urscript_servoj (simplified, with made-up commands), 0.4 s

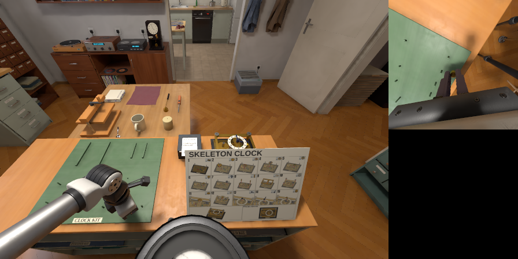R joints -116 108 107 143 91 65 27, 433 221 79, 0 -1 -100, -77 -63 0, 13. Torso joints 668. Base. Camera 251 -3 662, 70 -2 -71, -3 -100 0
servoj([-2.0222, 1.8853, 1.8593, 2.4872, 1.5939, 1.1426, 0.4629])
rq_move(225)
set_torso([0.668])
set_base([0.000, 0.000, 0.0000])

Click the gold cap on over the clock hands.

servoj([-1.7447, 1.8593, 1.7490, 2.4057, 1.4962, 1.2338, 0.2793])
rq_move(255)
